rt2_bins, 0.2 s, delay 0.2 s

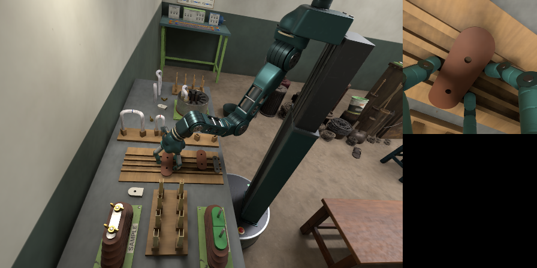R 385 345 27, 0 0 -100, -92 -39 0, 64, tips 0 -54 152, 28 16 153, -29 17 153. Base. Camera 176 898 699, 14 -76 -64, -94 -31 16

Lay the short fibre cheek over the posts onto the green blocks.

0 128 128 128 128 128 128 180 128 133 128 128 128 128 128 128 128 128 128 128
